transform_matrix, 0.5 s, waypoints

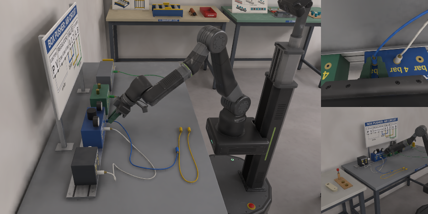R 704 181 60, 64 0 -77, -1 100 -1, 12. Base. Camera 560 1241 791, -7 -84 -53, -100 6 3
matrix: -0.772 -0.008 0.636 0.704 -0.010 1.000 0.001 0.181 -0.636 -0.005 -0.772 0.060; gripper: 0.012
base: 0.000 0.000 0.000

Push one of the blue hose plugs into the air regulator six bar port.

matrix: -0.762 -0.011 0.647 0.709 -0.011 1.000 0.005 0.181 -0.647 -0.003 -0.762 0.060; gripper: 0.000
